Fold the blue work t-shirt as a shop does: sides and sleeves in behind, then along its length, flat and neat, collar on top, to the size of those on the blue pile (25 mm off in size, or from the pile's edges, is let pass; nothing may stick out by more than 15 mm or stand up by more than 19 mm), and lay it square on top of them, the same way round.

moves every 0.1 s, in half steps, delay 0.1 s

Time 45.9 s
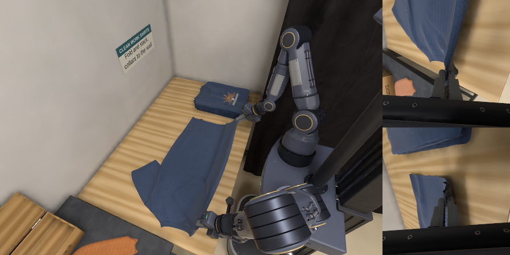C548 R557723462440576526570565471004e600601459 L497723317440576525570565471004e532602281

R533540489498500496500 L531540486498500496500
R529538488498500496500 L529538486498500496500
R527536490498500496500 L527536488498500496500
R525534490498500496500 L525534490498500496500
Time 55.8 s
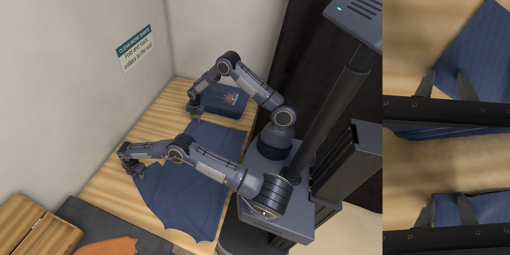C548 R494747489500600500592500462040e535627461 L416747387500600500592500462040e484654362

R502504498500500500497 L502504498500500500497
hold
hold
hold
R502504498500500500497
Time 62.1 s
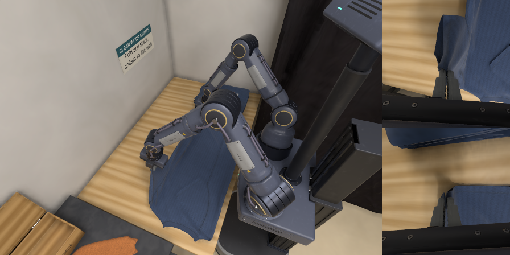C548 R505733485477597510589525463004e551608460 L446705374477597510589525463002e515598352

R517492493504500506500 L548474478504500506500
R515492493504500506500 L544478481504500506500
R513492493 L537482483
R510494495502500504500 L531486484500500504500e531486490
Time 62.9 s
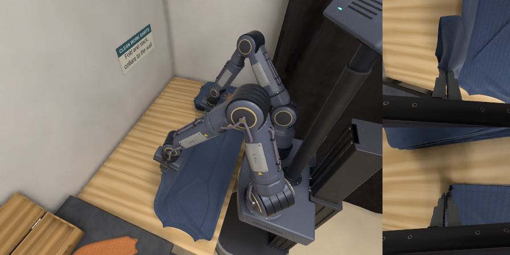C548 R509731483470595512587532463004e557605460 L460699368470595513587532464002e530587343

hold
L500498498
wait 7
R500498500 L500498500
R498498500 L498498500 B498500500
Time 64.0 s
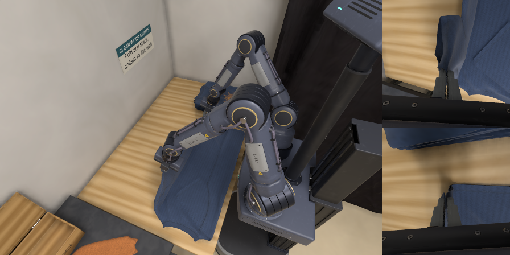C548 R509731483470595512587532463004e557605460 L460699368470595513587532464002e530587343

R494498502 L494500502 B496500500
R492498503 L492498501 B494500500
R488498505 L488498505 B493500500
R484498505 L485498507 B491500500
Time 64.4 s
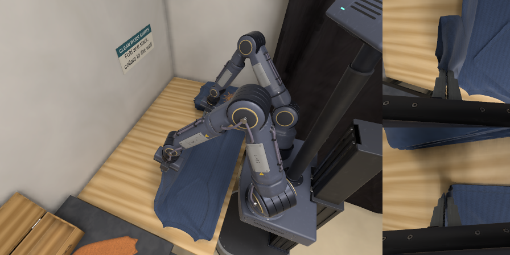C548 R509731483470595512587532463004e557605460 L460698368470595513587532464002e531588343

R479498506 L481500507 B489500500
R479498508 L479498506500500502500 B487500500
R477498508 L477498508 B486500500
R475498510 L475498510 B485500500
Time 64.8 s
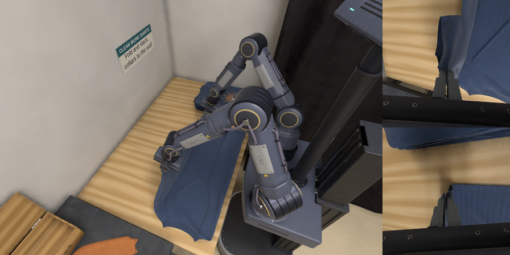C548 R509731483470595512587532463004e559606458 L460699368470595512587533463002e532589343

R471498512 L473500512 B485500499
R471498512 L471498512 B484500499
R471498512 L471498510 B483500500
R471498512 L471498512 B483500500
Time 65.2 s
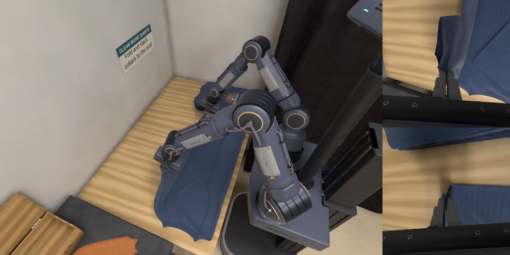C548 R509731484470595512587532463004e562608456 L460699369470595512587533463002e534591343

R473498510 L473498510 B483500500
R471498512 L471500512 B483500500
R473498510 L471498510 B484500500
R473498510 L475498510 B485500500
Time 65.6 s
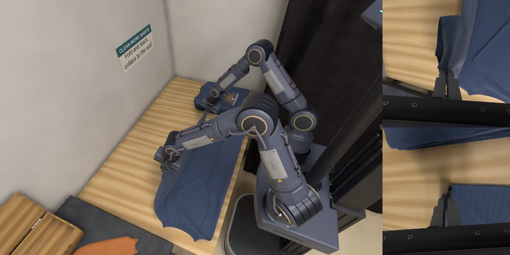C548 R509731483470595512587532463004e566611453 L460699368470595512587533463002e537594343

R475498510 L477498510 B486500500
R477498508 L477498508 B487500500
R483496509 L481498507 B489500499
R485498507 L484498505 B491500500
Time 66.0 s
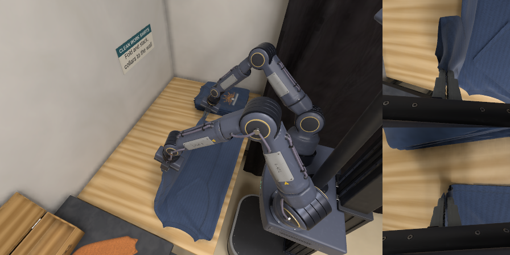C548 R509731483470595512587532463004e569614451 L461699368470595512587533463002e539597342

R488500505 L488498505 B492500500
R490498503 L492498503 B494500500
R494498502 L494500502 B495500500
hold
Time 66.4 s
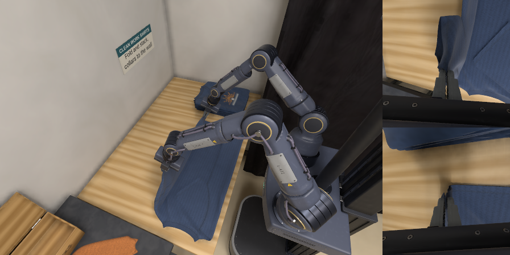C548 R510731483470595512587532463004e570615450 L461699369470594512587533463002e540598342

hold
hold
hold
hold
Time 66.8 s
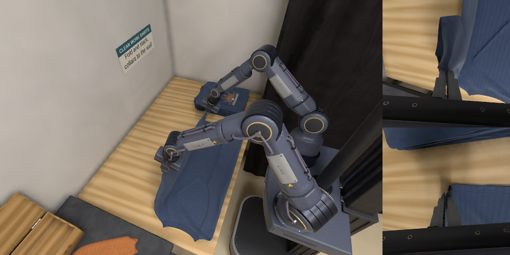C548 R510731483470595512587532463004e571615449 L461699368470594512587533463002e541599342

L502498498
hold
L504500498
R504500498 L508502495
R506500496502500502500 L517504491502500502500
R508500495502500504500 L523506488502500504500
R511500493502500504500 L531508486502500504500
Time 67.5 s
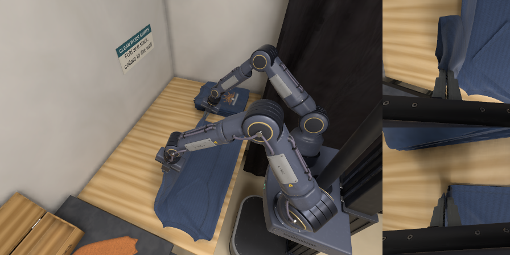C548 R510731483470594513587533463004e571615449 L462699368469594513587533464002e541598341

R513502493502500506500 L537512483502500506500
R515504493504500506500 L544516481502500506500
R517504493504500506500 L546518480504500506500
R517506491503500508500 L550522478504500506500
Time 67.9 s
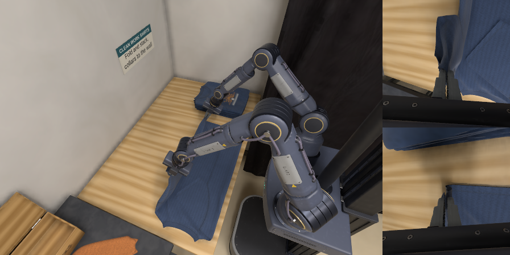C548 R512732482466593514586537464004e573614450 L469702365466593514586537464002e545595338

R517506491503500508500 L552526476503500508500
R517508493503500508500 L554532476503500508500
R517508493505500510500 L554536476503500510500
R517510491505500510500 L552540476503500510500
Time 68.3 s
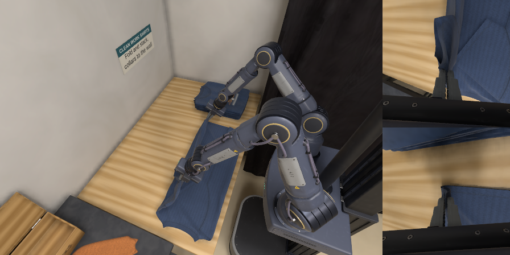C548 R516734481461591516584542465004e575614452 L480708360461590516583543465002e548592335

R517512491505500510500 L552544476505500510500
R515512493503500510500 L548546478505500508500
R513512493503500510500 L544548481505500508500
R512512495503500510500 L541552483503500508500e446532498
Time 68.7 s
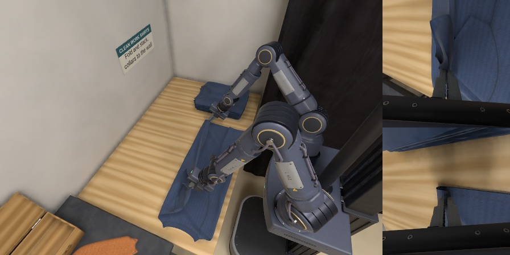C548 R519736479455587519580549466004e578615456 L490717356454587519580550466002e544593332

R512514495503500508500 L535552485503500508500e441540505
R510514495503500508500 L531552484503500508500e443550515
R506512494505500508500 L527548486505500508500
R508510497503500508500 L525548488505500508500
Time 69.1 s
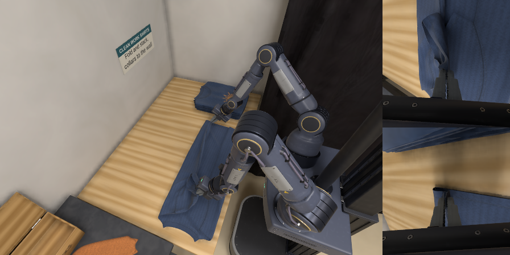C548 R521739479450584521577554467004e580618460 L497727353450584520577554468002e533601333

R506508496504500506500 L521542492503502508500
R504508496504500506500 L519538493502500506500
R504508496 L515532493502500504500
R504506498502500504500 L511526493502500504500
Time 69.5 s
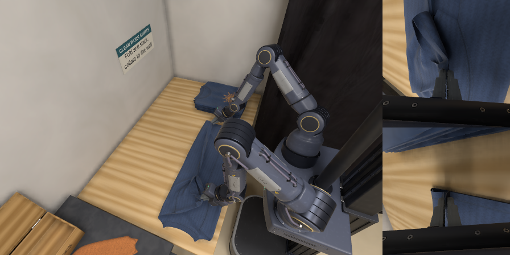C548 R522742478445580523574559469004e581621463 L502737351445580523574560469002e523613339

R504502498 L508520495
R502500498 L506512496502500502500
R502500498500500502500
hold
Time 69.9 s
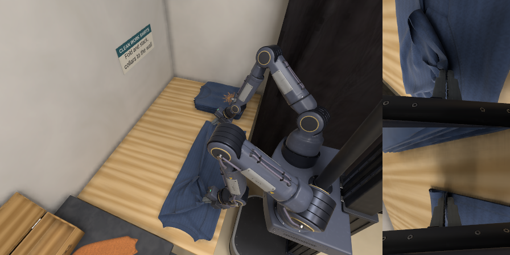C548 R522743478444579524573561469004e581622464 L503741351443579523573561469002e519620341

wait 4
L500500498
hold
L500500496
hold
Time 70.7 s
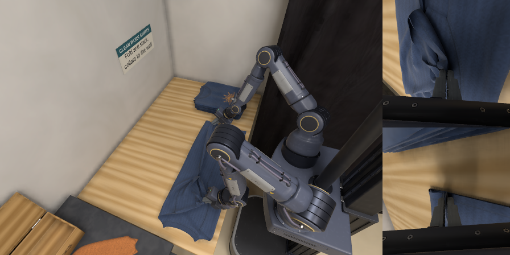C548 R522743478443579523573561469004e582622465 L503742351443579524573562470002e519620341

hold
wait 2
R500498498500500500516 L500498500500500500518
hold
hold
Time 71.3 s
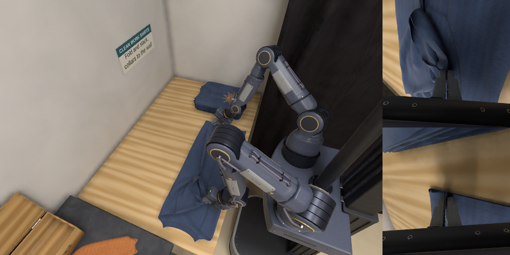C548 R522743478443579523573561469007e582622465 L503742350443579524573562470003e519620341

L502500498
hold
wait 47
R506492498 L504494496
R510486495 L510488495
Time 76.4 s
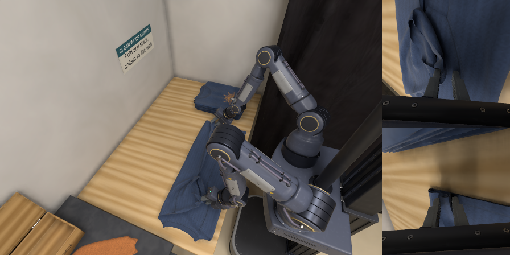C548 R522743478443579523573561469020e582622465 L503742350443579524573562470020e519620341

R517478493500500498500 L517480491498500498500
R521472490500500496500 L521472490498500496500
R523464488497500492500 L523464488496500494500
R525458486495500490500 L525458488495500490500
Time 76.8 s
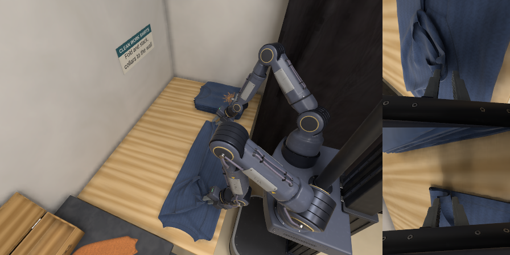C548 R525740477444580523573560469020e584618463 L506739349444580523573561469020e521615340

R523454490493500485500 L523454490493500485500
R519454491493500483500 L521454492493500483500
R512456495493500481500 L513458493493500483500
R508462495493500483500 L508464495493500483500
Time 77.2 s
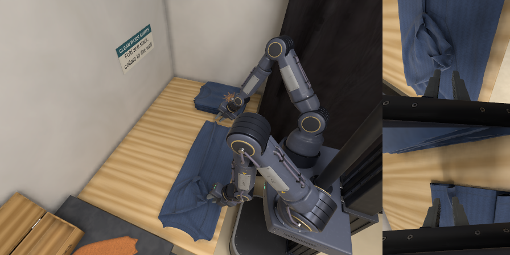C548 R530730475453586520579551466020e587608456 L511729347452586520579552467020e533601333

R504476496495500490500 L504476498495500488500
R502492500498500496500
hold
hold
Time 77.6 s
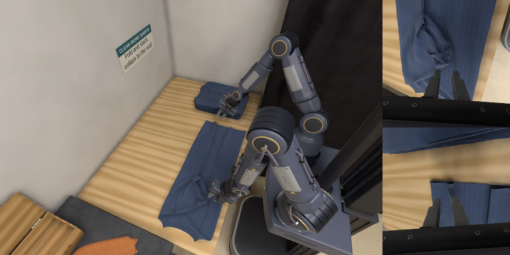C548 R531725474460590517583544465020e588603450 L512724347460590517583544465020e541594329

hold
hold
R502498496
L502500498
hold
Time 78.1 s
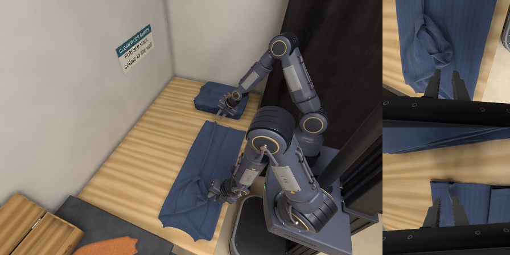C548 R531725474460590517583544465020e587603450 L512724347459590517583544465020e541594330

hold
hold
R494502502500500498480
R486504505498500494500
R477510506497500492500
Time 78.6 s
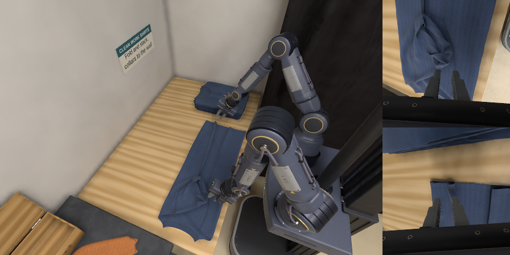C548 R530726475461590517583543465020e587603450 L512724347459590517583544465020e541594330

R471514508495500490500
R471520510495500488500
R469524510495500488500
R475528508495500486500
